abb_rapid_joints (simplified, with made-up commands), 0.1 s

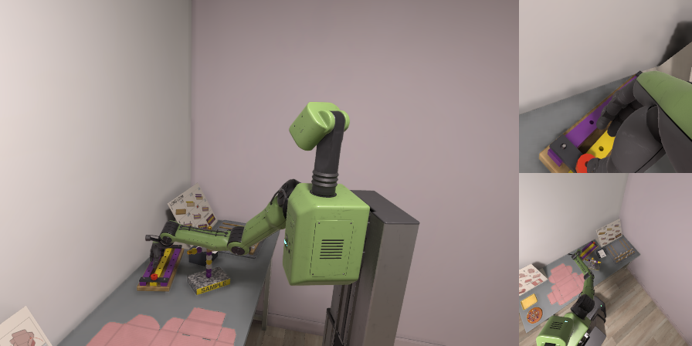R joints 27 32 64 -67 70, 588 -516 133, 22 6 -97, 27 -96 0, 34, tips 15 22 124, 23 71 125, 6 71 125, -10 40 66. Torso joints 800. Base. Camera 320 745 895, -13 -96 -26, -99 12 6
MoveAbsJ [27.4,32.2,64.1,-67.1,69.7], v10, fine, tool0;
g_MoveTo 34.5;
Set_thumb [14.8,21.8,124.3];
Set_index [23.3,71.3,125.5];
Set_middle [6.1,71.3,125.4];
Set_ring [-9.7,40.5,65.6];
Set_torso [799.9];
Set_base [0.0,0.0,0.0];

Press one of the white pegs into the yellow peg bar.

MoveAbsJ [27.4,32.0,62.7,-65.7,69.7], v200, fine, tool0;
g_MoveTo 35.0;
Set_thumb [15.0,21.7,124.3];
Set_middle [6.0,71.5,125.5];
Set_ring [-9.8,40.5,65.7];
Set_torso [827.8];
